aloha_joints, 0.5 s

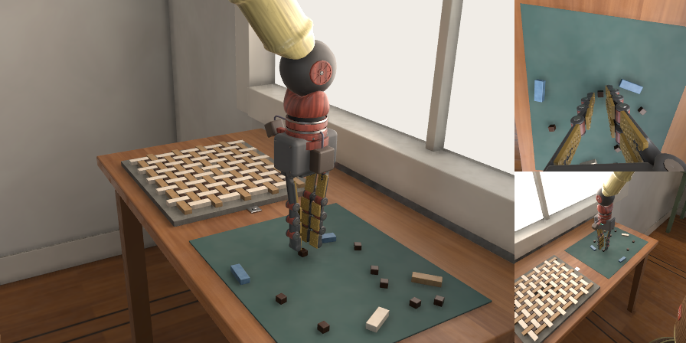R joints 25 37 31 76 0 35 75, 611 -265 38, 1 0 -100, 98 -18 1, 21. Torso joints 249. Camera -22 -734 469, 69 62 -38, 67 -74 0
[0.432, 0.645, 0.544, 1.332, 0.009, 0.610, 1.310, 0.16, 0.249]

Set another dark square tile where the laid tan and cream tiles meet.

[0.431, 0.659, 0.546, 1.324, 0.009, 0.602, 1.312, 0.16, 0.249]
